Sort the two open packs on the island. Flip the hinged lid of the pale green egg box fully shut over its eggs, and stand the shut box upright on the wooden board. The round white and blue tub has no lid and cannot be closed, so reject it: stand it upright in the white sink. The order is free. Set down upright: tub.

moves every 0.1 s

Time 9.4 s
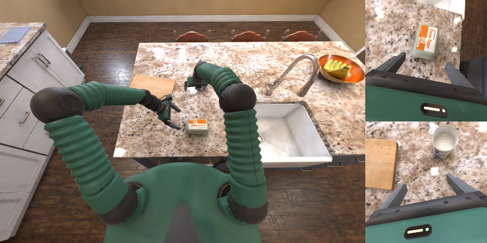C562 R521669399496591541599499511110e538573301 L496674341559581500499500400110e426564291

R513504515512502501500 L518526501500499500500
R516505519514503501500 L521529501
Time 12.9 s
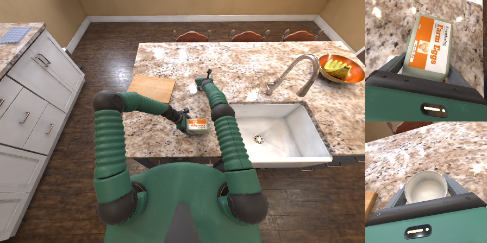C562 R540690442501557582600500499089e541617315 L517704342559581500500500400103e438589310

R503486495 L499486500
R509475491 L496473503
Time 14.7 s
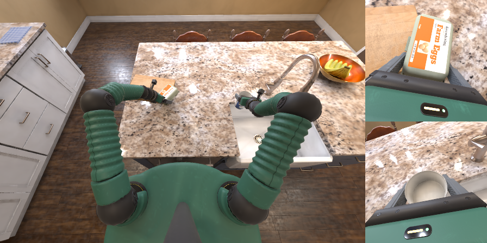C562 R608681389511558581599500486089e581576294 L467692398534581547582499443103e433584307

R542510468 L463499534501481500500
R537521471500502500500 L464499534501481500500
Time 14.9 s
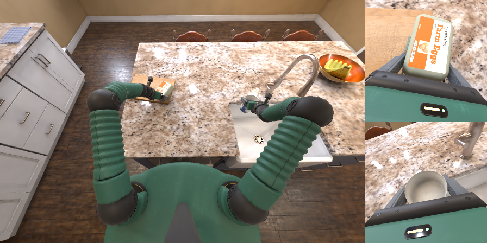C562 R617683383513558581599500484089e587577291 L459693406527581552589499455103e436587309

R530534476 L464499534501481500500
R522542481 L467499531501482500500
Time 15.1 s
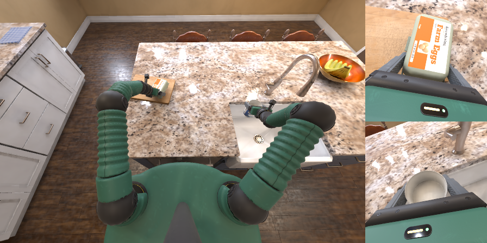C562 R624691378513557581599500484089e592583291 L452693413519582555595499468103e440592311

R514547486500501500500 L474498524501487501500
R508549491 L482498516502491501500
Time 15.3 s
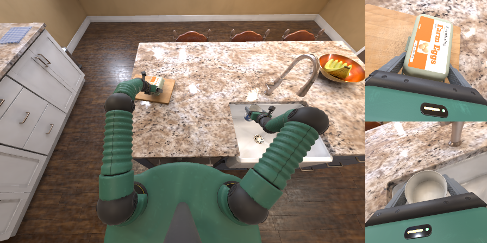C562 R628701375513557581599501483089e596592292 L446693419513582556598500478103e443596313

R503551494 L490497507502495500500
R500551496500501499500 L495497501
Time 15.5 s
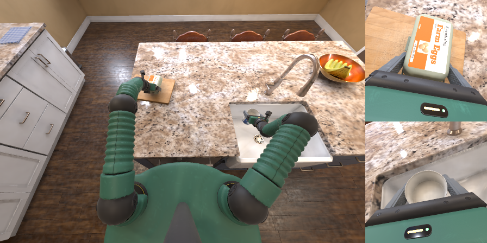C562 R629713374513557581599501483089e598602294 L444694421510581557598500483102e444599313

R498551497
R498551498
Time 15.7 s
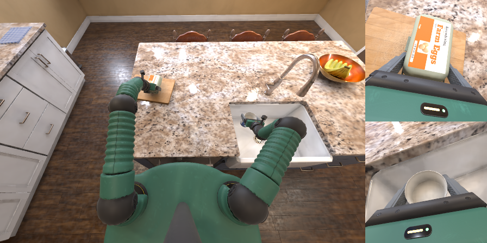C562 R629725374514557581598500483089e598613295 L444693421510581558599500483102e444599314

R498549498
R498545497
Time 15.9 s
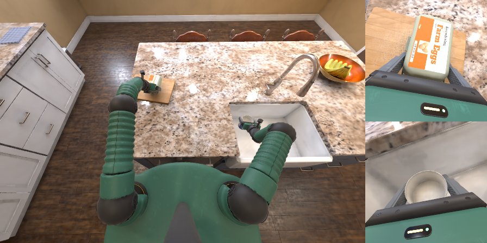C562 R629736374514557581598500483089e598625295 L444693421510581558598500483102e444599313

R498535497
R499523498
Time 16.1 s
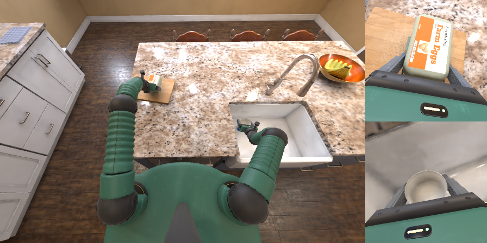C562 R629744374514557581598500483089e597635294 L444693421510581557598500483102e444599313

R499508498
R498499498
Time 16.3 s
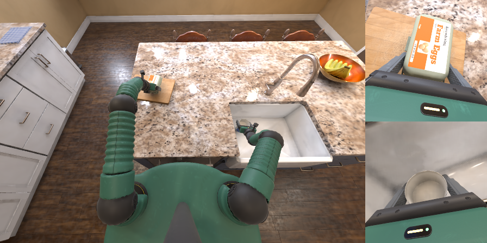C562 R629749374514557581598500482089e596638293 L444693421510581557598500483102e444599313

hold
R499496499
